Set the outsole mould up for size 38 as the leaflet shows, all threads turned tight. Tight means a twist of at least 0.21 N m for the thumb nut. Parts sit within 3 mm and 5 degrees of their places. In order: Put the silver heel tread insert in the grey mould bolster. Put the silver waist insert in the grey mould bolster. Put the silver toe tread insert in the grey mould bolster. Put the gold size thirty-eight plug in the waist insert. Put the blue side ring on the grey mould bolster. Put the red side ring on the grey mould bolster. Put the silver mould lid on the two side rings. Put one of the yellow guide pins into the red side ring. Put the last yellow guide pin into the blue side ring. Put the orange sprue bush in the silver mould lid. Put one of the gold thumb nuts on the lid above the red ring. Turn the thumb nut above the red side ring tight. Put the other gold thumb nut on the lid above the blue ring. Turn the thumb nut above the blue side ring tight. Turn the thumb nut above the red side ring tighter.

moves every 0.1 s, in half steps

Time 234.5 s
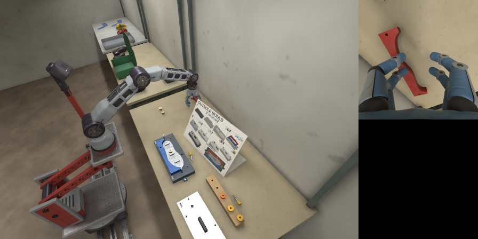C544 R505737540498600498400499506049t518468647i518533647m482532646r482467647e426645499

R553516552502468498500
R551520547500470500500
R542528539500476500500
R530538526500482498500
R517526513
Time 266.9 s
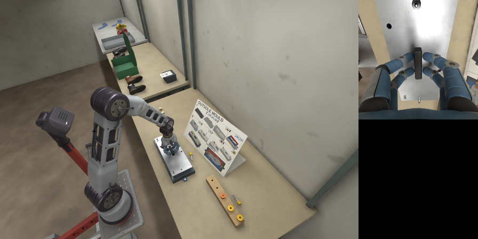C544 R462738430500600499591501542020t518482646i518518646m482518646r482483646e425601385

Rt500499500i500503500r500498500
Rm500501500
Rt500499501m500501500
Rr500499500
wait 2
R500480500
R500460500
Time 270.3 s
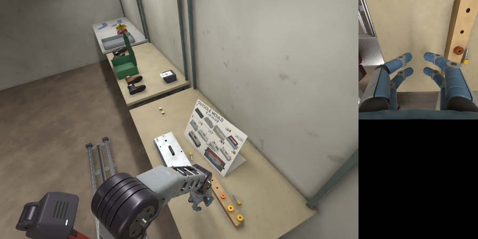C544 R502728341500600499591501542024t518480647i518520646m482519646r482480646e461597290

B500486500
hold
hold
hold
hold
hold
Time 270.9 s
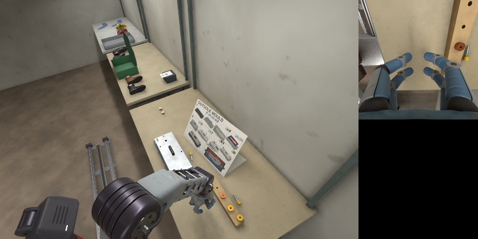C544 R503728338500600499591501542024t518480647i518520646m482519646r482480646e463597287

R510500503500500504500t500503500i500498500m500498500r500501500
R526500506501498510500t500501500i500499500m500499500
R559502514506496526500t500508497i500488496m500489496r500511496
R591502522513492541500t500501500i500499500m500500501r500500501
R618506528527490550500t500501501i500500501m500500501r500501501
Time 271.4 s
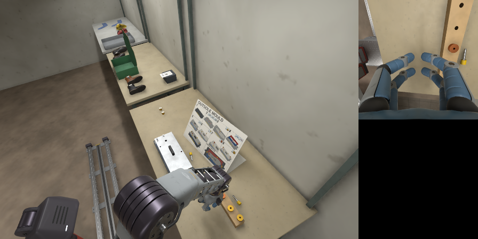C544 R514728341482598503588514545012t518486645i518513645m482513645r482486644e475603291

R626504530543488549500t500505499i500492498m500492498r500507498
R630514531563488542500t500500501i500501501m500500501r500500501
R624528528574490531500m500502501
R605552523571494517500t500497501
R577568517560498506500
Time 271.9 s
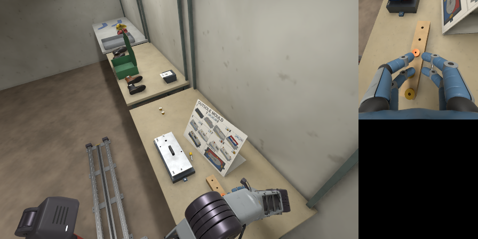C544 R545733350451574546577512563015t518485647i518515647m482515647r482485647e510627289

R541558511538500500500
R516538503516502499500
R500516502
hold
hold
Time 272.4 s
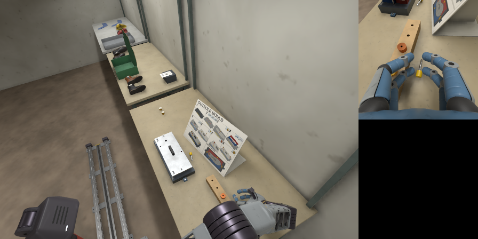C544 R550741352451565558577502563016t518484647i518516647m482516647r482484647e518637288

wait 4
R500500502
hold
hold
hold
R502504502t500504500i500496500m500496500r500504500
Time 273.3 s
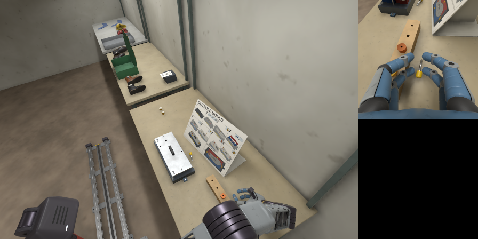C544 R550741352451565558577502563016t518484647i518516647m482516647r482484647e517636288

R504508502500502500500t500504499i500494498m500494498r500506498
R504516502t500512496i500483493m500483493r500518493
R502520500t500501500i500499500m500499500r500501500
R502526500t500505498i500494498m500494498r500506498
R500524500t500496502i500506503m500505503r500495503
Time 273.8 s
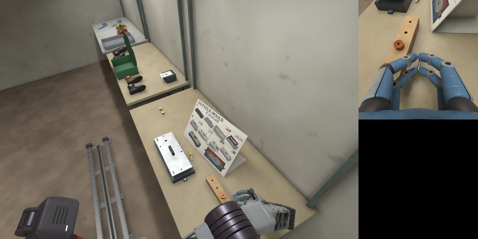C544 R551746352451565559578502563000t518491645i518508644m482508645r482492645e519639289

R500520500r500496502
R498510500
Ri500502501
Rr500499500
Rr500499500
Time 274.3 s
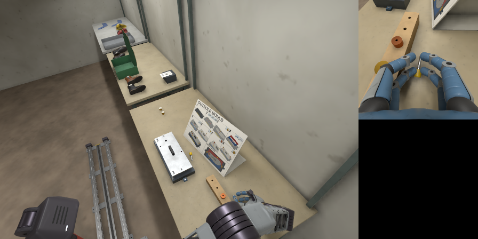C544 R551748352451565559578502563008t518488647i518512647m482512647r482489647e520641289

Rr500499500
R502500500
R508500503
R512500505
R514500507
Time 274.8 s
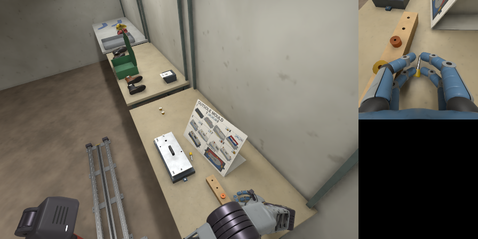C544 R552748353451565559578502563008t518488647i518512647m482512647r482488647e520642289

R514500507
R510502505r500501500
hold
hold
hold
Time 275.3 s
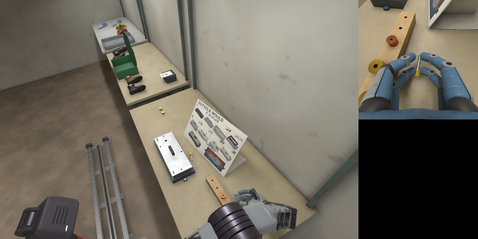C544 R554748354451565559578502563008t518488647i518512647m482512647r482488647e521643290

R500498500
R500492500
R500484500
R500478500
R500484500
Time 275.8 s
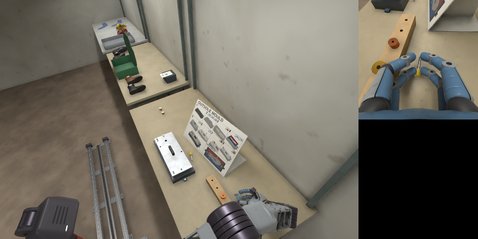C544 R554745354452565559578502563008t518488647i518512647m482512647r482488647e520641289

hold
hold
hold
R500498502
R500488500t500496500i500503500m500504500r500496500
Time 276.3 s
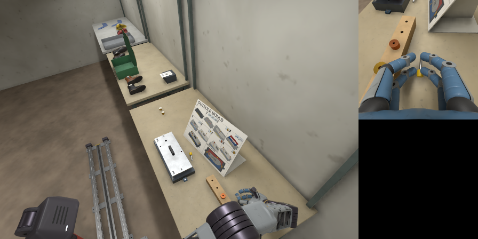C544 R554745354451565559578502563008t518488647i518512647m482512647r482488647e520641289

R500478500t500493500i500507500m500507500r500493500
R500480500m500507500r500493500
R500488500t500496500
R500496500
hold
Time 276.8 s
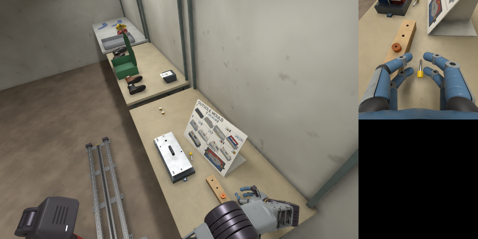C544 R554741354451565559578502563022t518481647i518519647m482519647r482481647e519639289

hold
hold
hold
R504502498511504509500t500497500i500503500m500503500r500497500
R508504495521510517500t500496500i500504500m500504500r500496500
R513514491527512522500
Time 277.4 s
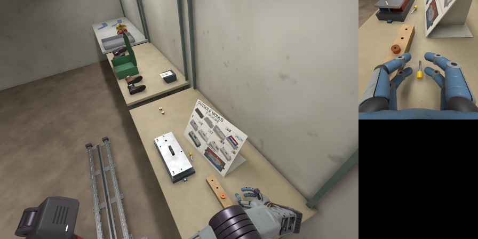C544 R555741353450555567580502559028t518478647i518522647m482522647r482478647e521642287

R510516493527512518500
R506516494517508511500
hold
hold
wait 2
R500504502500502500500
